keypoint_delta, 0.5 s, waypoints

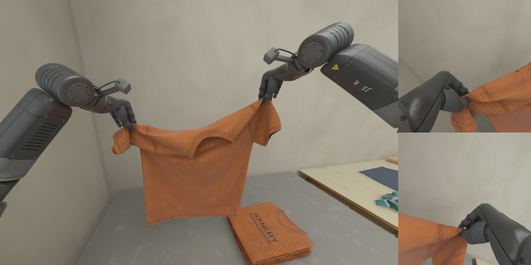R 242 10 517, -4 86 50, -8 -50 86, 0, tips 15 40 125, 22 52 126, 3 46 125, -13 46 122, -28 49 109. L -245 105 474, 14 89 43, 9 42 -90, 0, tips 15 -38 125, 21 -52 126, 4 -51 126, -12 -47 122, -27 -49 109. Base. Head -5 15. Camera 730, 0 26 96, 100 0 0

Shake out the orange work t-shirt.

R498472540499503494498499502t503531485i497480491m501493497r500501500l500501500 L497474540498500497499500498t504468485i498520491m501509495l499500500 B500500500 E500500
